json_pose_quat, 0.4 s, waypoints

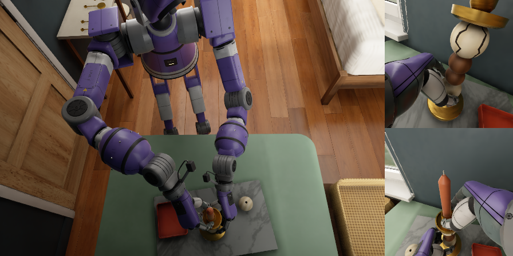R 691 19 1037, 8 56 -82, 99 -15 0, 11, tips 16 29 124, 15 66 125, 7 44 65, -10 41 57. L 691 25 862, 34 -63 -70, -88 -47 -1, 29, tips 16 -17 125, 16 -77 125, 7 -45 63, -10 -43 56. Base. Camera 813 16 1828, -48 1 -88, 19 98 -9
{"right": {"position": [0.691, 0.019, 1.037], "rotation": [0.194, -0.725, -0.622, -0.223], "gripper": 0.011, "thumb": [0.016, 0.029, 0.124], "index": [0.015, 0.066, 0.125], "middle": [0.007, 0.044, 0.065], "ring": [-0.010, 0.041, 0.057]}, "left": {"position": [0.691, 0.025, 0.862], "rotation": [0.197, 0.790, -0.477, 0.332], "gripper": 0.029, "thumb": [0.016, -0.017, 0.125], "index": [0.016, -0.077, 0.125], "middle": [0.007, -0.045, 0.063], "ring": [-0.010, -0.043, 0.056]}, "base": [0.000, 0.000, 0.000]}

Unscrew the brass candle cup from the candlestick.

{"right": {"position": [0.693, 0.018, 1.036], "rotation": [0.231, -0.602, -0.740, -0.190], "gripper": 0.000, "thumb": [0.016, 0.031, 0.124], "index": [0.015, 0.063, 0.125], "middle": [0.007, 0.045, 0.063], "ring": [-0.010, 0.043, 0.056]}, "left": {"position": [0.690, 0.025, 0.856], "rotation": [0.198, 0.792, -0.476, 0.328], "gripper": 0.014, "thumb": [0.015, -0.044, 0.118], "index": [0.018, -0.052, 0.120]}}
